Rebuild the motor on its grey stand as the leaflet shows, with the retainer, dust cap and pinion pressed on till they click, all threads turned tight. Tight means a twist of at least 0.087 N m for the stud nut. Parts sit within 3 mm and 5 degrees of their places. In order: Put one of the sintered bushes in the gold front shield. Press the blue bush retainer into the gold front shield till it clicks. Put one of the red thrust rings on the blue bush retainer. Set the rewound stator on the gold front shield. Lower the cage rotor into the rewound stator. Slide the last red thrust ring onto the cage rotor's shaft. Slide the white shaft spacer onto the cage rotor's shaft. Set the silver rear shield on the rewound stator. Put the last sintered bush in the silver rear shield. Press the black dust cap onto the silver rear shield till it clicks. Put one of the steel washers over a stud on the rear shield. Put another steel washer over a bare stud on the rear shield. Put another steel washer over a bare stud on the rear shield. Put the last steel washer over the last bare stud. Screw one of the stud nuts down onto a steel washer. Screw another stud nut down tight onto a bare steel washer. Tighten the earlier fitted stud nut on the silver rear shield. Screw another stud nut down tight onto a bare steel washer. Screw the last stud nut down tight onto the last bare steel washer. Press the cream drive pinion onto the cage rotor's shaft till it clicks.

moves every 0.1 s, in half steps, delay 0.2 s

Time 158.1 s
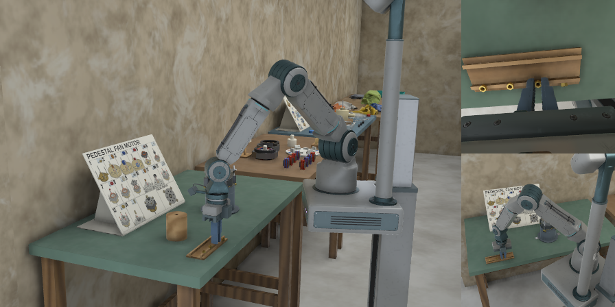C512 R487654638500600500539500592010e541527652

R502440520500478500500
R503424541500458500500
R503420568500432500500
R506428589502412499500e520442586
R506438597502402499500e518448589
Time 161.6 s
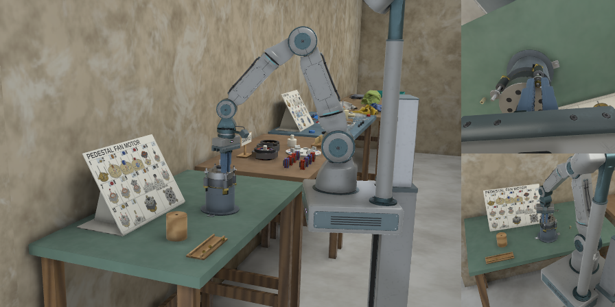C512 R494618718500600500437500422010e558499710

R500502500498592501500
R500502500498596501500
R500502500498598501500
R500502500500598500500
R500502500500596500500
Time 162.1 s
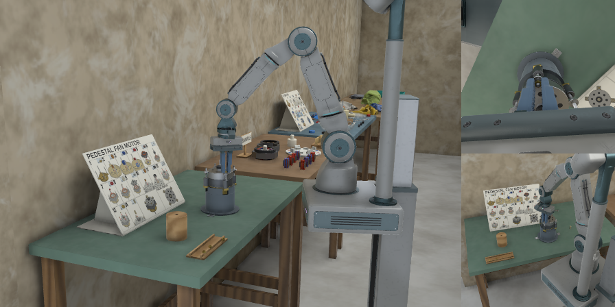C512 R494618718500600500401500488010e558499707

R500502500498596501500
R500502500498596501500
R500502500498596501500
R502502499499596498500
R502502499499598498500
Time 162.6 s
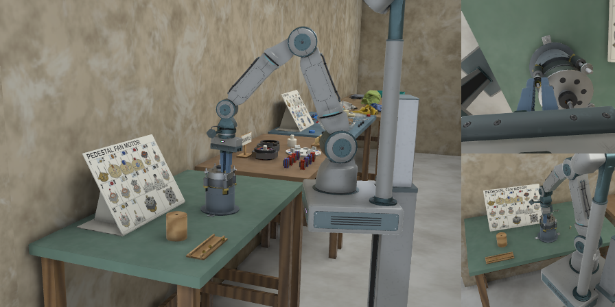C512 R495618718500600500427500569010e557499704

R502502499498598501500
R502502499498596501500
R502502499498596501500
R502502499500596500500
R500502500500596500500
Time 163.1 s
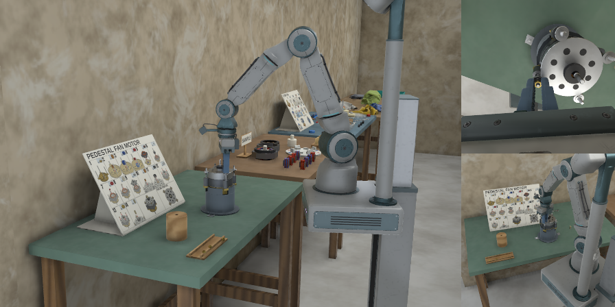C512 R495618718500600500507500600010e557499700

R500502500497596499500
R500502500497596499500
R500502500500596500500
R500500500500596500500
R500500500498596501500
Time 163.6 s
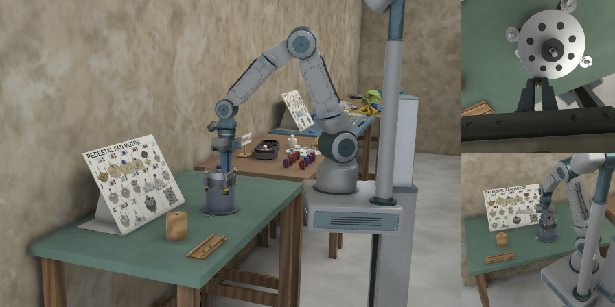C512 R494618718500600500581500559010e556500696

R500500500498596501500
R500500500500596500500
R500500500500596500500
R500500500500596500500
R500502500500594500500
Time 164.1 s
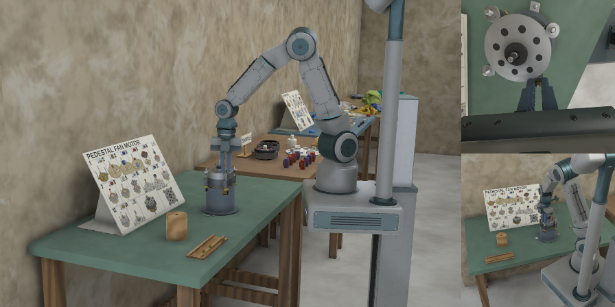C512 R494618718500600500597500475010e555501691

R500502500500594500500
R500502500499596503500
R500502500499586503500
R502500499500552500500
hold
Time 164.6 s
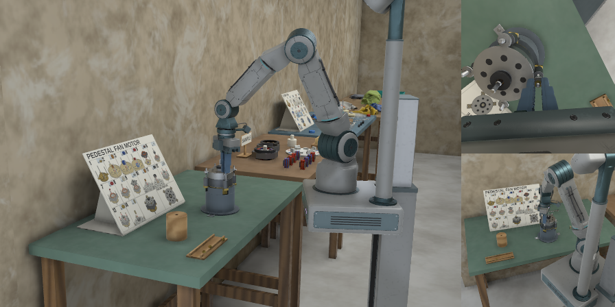C512 R494618718499600500545500411010e553503684

hold
R502500499500500500510
hold
R500500500
R498500501500472500500
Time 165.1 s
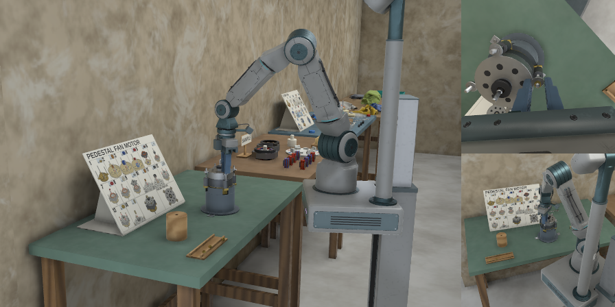C512 R495618718500600500537500407020e553503683

R498500501500428500500
R501500502502398499500
R501500502502390499500
R500500500501390497500
R500500500499392498500
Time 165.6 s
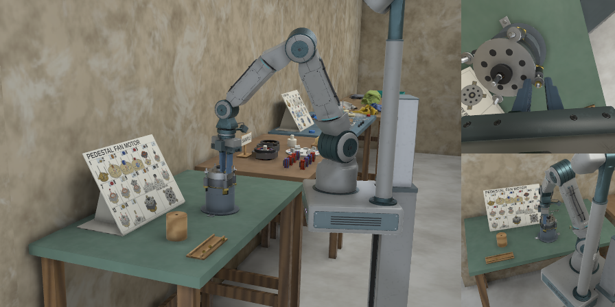C512 R495618718500600501585500448020e555501689

R500500500500392500500
R500498500500390500500
R500500500502390499500
R500500500502390499500
R500500500502390499500
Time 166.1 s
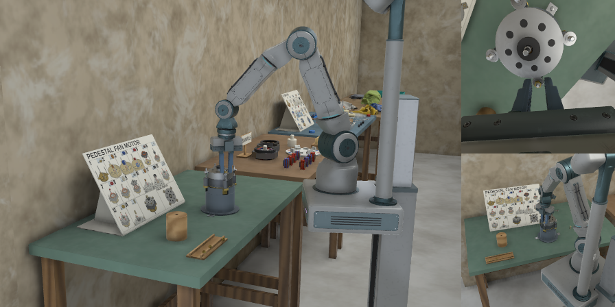C512 R494618718500600501590500544020e556500696

R500500500500390500500
R500500500500390500500
R500500500502390499500
R500500500502390499500
R500500500502392499500
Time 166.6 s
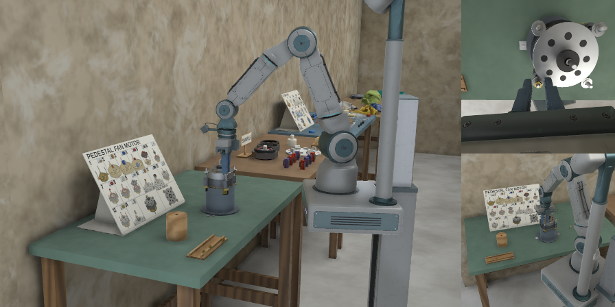C512 R494618718499600500510500599020e557499702

R499498503502392499500
R500500500502390499500e501500508
R500500500502390499500
R499500498502390499500
R500500500500390500500
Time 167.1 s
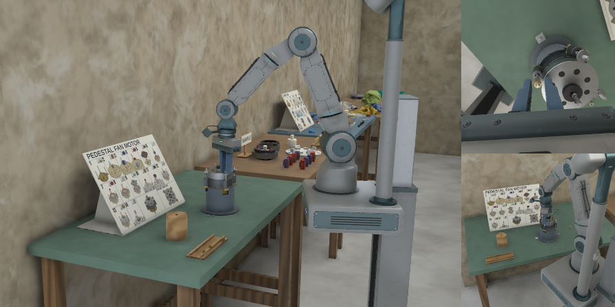C512 R494618718499600500422499562020e557499705

R501500502500390500500
R500500500502390499500
R500500500502390499500
R500500500502390499500
R501500502502392499500
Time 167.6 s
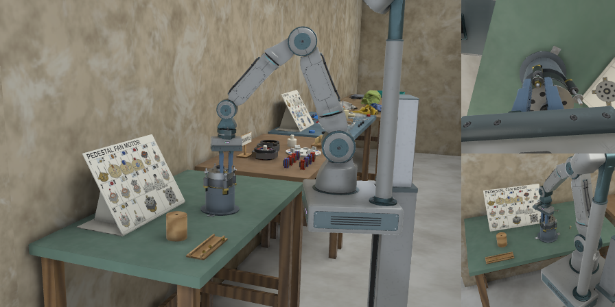C512 R494618718499600500406499467020e558499710

R500500500500418500500
R500500500500460500500
hold
hold
R500500500500502500489
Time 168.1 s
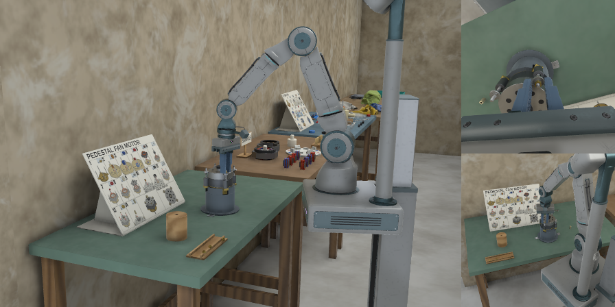C512 R494618718500600500439500421020e558499712

R500500500
hold
hold
R500500500500510500500
R500500500500548500500
R500500500498588501500
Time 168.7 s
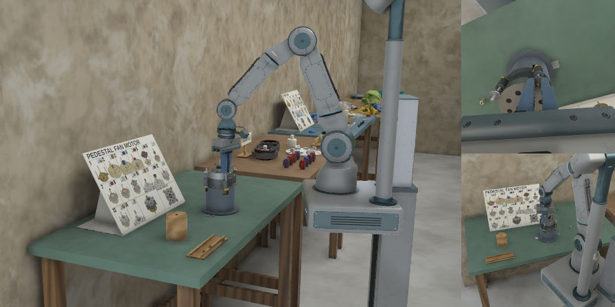C512 R494618718500600500438500422010e558499712

R500500500498608501500
R500500500498610501500
R500500500498610501500
R500500500498610501500
R500500500499610498500
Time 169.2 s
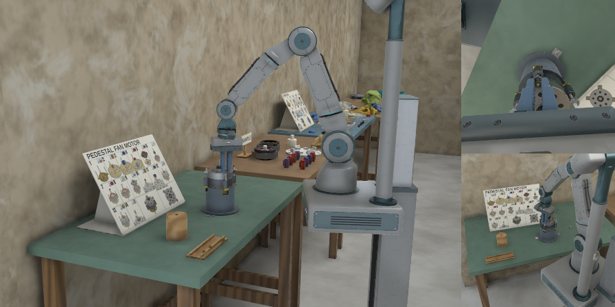C512 R494618718499600500400499493010e558499709

R500500500499610498500
R500500500498610501500e497500478
R500500500498610501500
R500500500498610501500
R500500500498610501500
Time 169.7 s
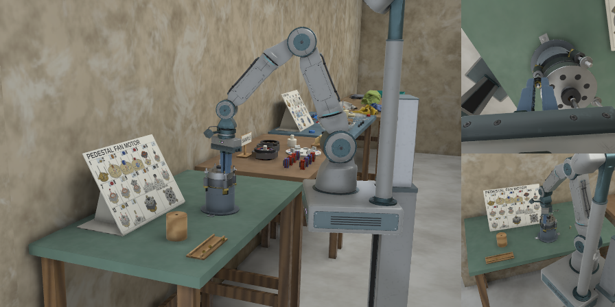C512 R494618718500600500441500581010e557499704

R500500500500608500500
R500500500500610500500
R500500500498610501500
R500500500498610501500
R500500500498610501500
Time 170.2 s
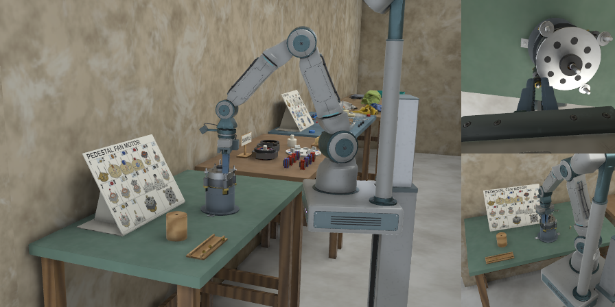C512 R494618718500600500536500593010e556499699

R500500500498610501500
R500500500498610501500
R500500500498610501500
R500500500498610501500e494508468
R500500500500608500500
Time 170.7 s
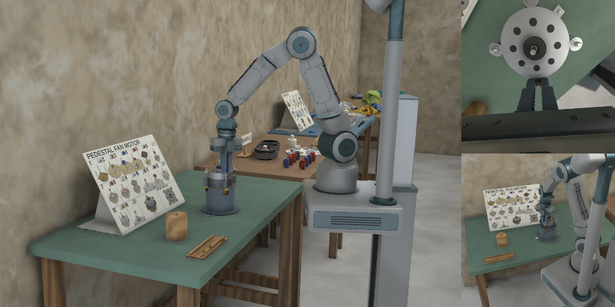C512 R494618718500600500598500519010e555500694

R500500500500608500500
R500500500498610501500
R500500500498610501500
R500500500500600500500
R500500500500560500500
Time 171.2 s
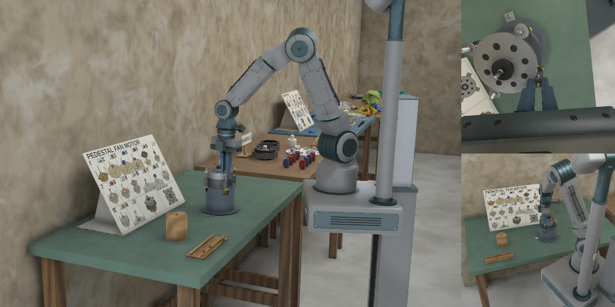C512 R494618718500600500568500427010e554503686

R500500500500522500500
hold
hold
R500500500500498500510
hold
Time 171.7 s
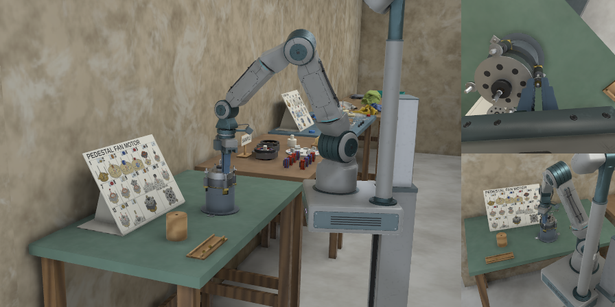C512 R494618718500600500537500407010e553503683

hold
hold
R500500500500490500500
R500500500500452500500
R500500500500412500500
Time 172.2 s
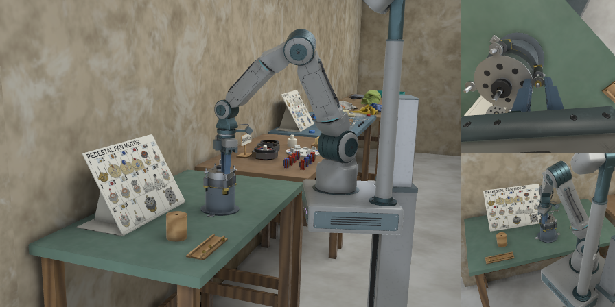C512 R494618718500600500540500408020e553503683

R501500502500394500500
R500500500502390499500
R500500500502390499500
R500498500500390500500
R500498500500390500500
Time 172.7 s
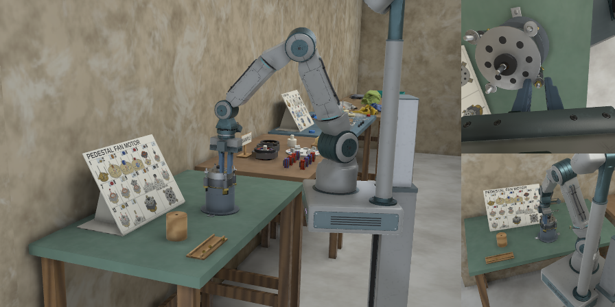C512 R494619718500600500597500475020e555501691

R500500500500390500500
R500500500502390499500
R500500500502390499500
R500500500500390500500
R500500500500392500500
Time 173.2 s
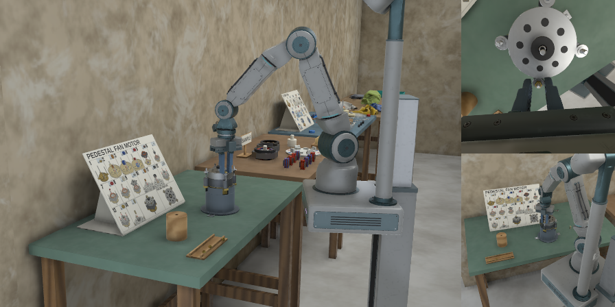C512 R494618718500600500572500569020e556500698

R500498500502392499500
R500498500502390499500
R500500500500390500500
R501500502500390500500
R501500502502390499500
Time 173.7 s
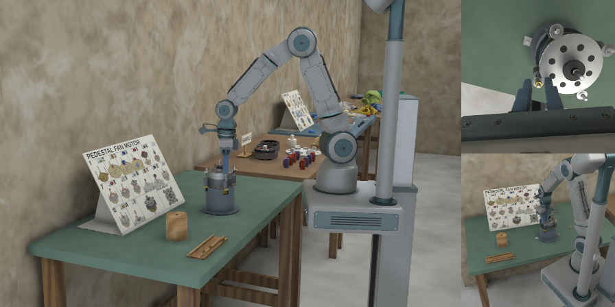C512 R494618718500600500481500598020e557499703

R500500500502390499500e501498508
R500500500502390499500
R500500500500390500500
R500500500500390500500
R500498500501390502500
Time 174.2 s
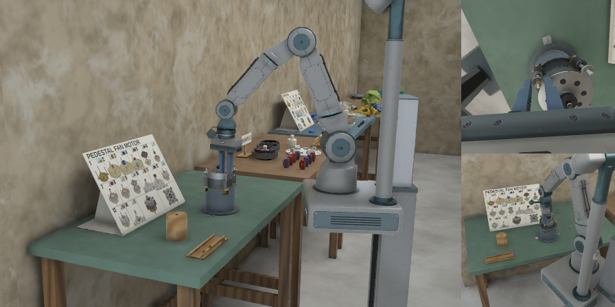C512 R494618718500600500407500536020e557499707

R500498500503390501500
R500500500502392499500
R500500500502392499500
R500500500500400500500
R500500500500438500500
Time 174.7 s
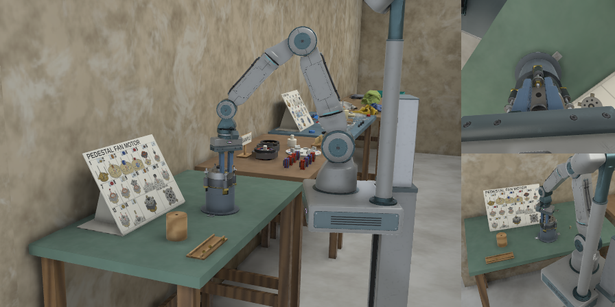C512 R494618718500600500419500441020e558499711

R500500500
hold
hold
R500500500500500500489
hold
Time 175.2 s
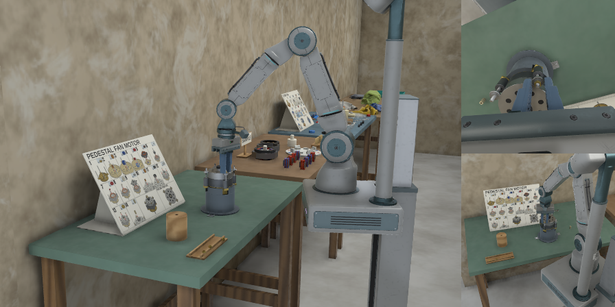C512 R494618718500600500438500421020e558499712

R500500500
hold
R500500500500510500500
R500500500500550500500
R500500500498588501500
R500500500498606501500
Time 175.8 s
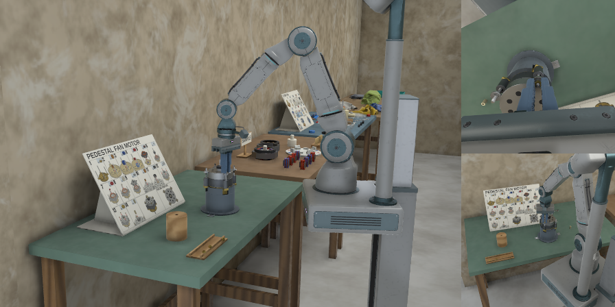C512 R494618718500600500428500431010e558499712

R500500500500610500500
R500500500500610500500
R500500500500610500500
R500500500498610501500
R500500500498610501500e497502478
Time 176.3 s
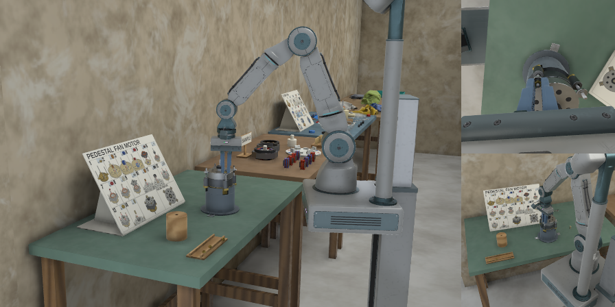C512 R494618718500600500403500523010e558499708

R500500500498610501500
R501500502500610500500
R501500502500610500500
R501500502498610501500
R501500502498610501500
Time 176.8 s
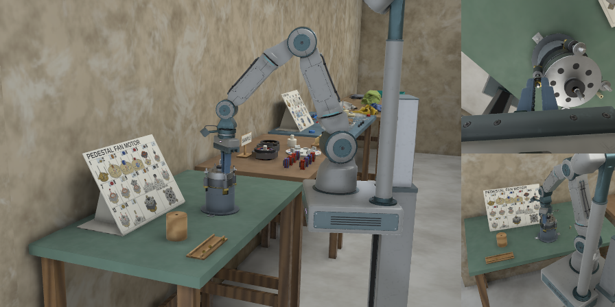C512 R494618718500600500467500595010e557499703

R501502502497610499500
R500502500499610498500
R500502500500610500500
R500502500500608500500
R501502502498610501500
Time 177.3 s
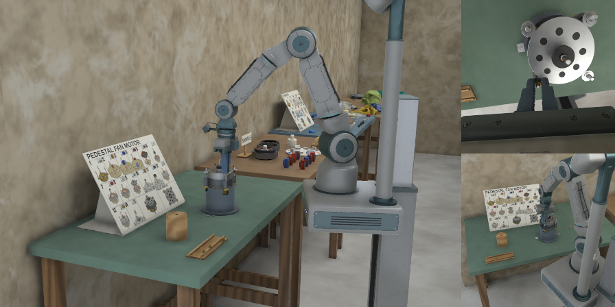C512 R494618718500600500563500578010e556500699

R501502502498610501500
R501502502500610500500e495504472
R501502502500610500500
R501502502500610500500
R501502502498610501500
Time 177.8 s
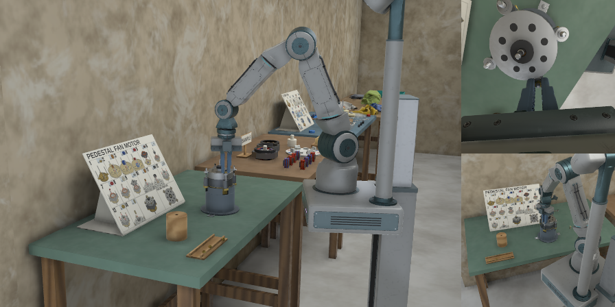C512 R494618718500600500599500489010e555501693

R501502502500610500500
R501502502500610500500
R501502502500598500500
R501502502500560500500e493508473
hold
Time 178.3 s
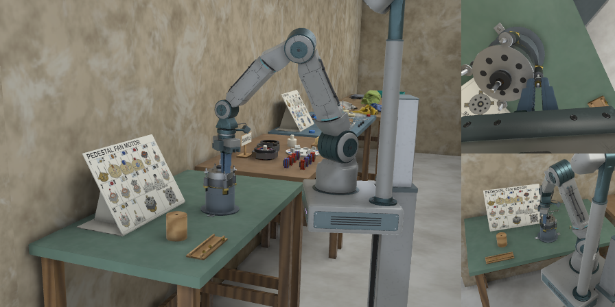C512 R494618718500600499546499411010e553503685

hold
R501500502500500500510
hold
hold
R500502500502470499500
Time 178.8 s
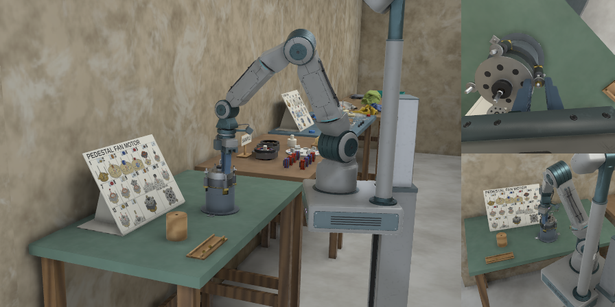C512 R495618718500600499537499407020e553503684

R499502498502428499500
R500500500500400500500
R501498502500390500500
R500498500500390500500
R500500500500390500500
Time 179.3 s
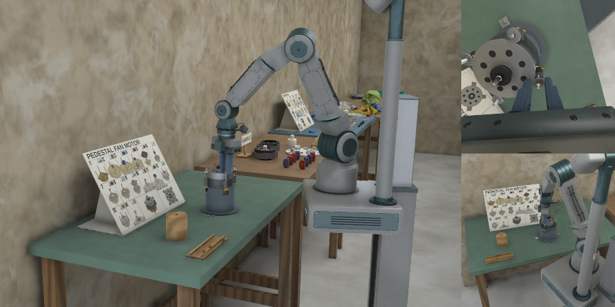C512 R495619718500600500585500448020e554501689

R500500500502390499500
R500500500502390499500
R500500500500390500500
R500500500500390500500
R501498502500392500500
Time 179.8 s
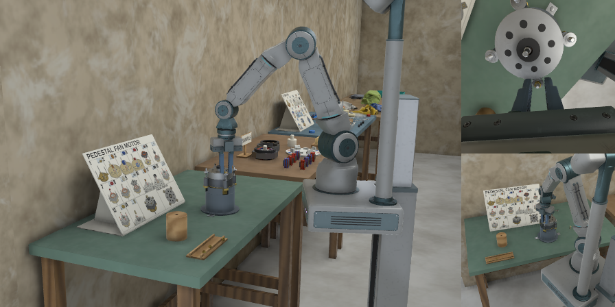C512 R495619718500600500590500544020e555500697

R500498500502392499500
R500500500502390499500
R500502500500390500500
R500500500500390500500
R500500500502390499500
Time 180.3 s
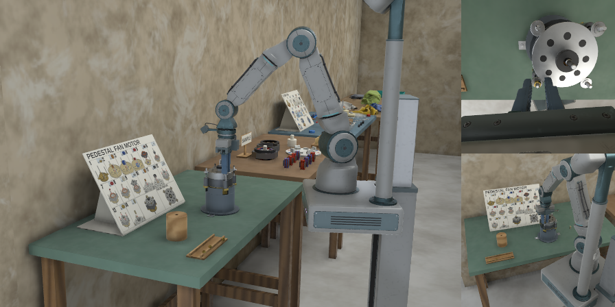C512 R495618718500600500511500599020e556499702

R500500500502390499500
R498500501500390500500
R499498503500390500500
R500500500500390500500e502500508
R502500499502390499500
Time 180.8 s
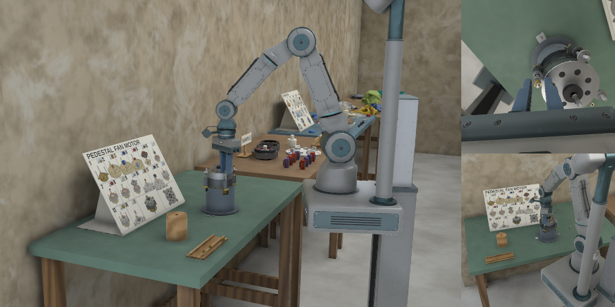C512 R494618718500600500422500562020e557499707

R499500498502390499500
R500500500500392500500
R501500502500392500500
R500500500501390502500
R500500500501390502500
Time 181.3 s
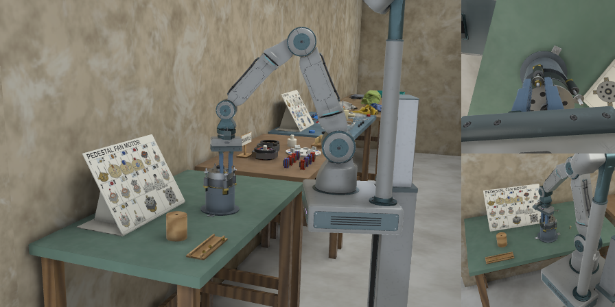C512 R495618718500600500405500467020e558499710

R500500500500418500500
R500500500500462500500
R500500500500490500500
hold
R500500500500500500489
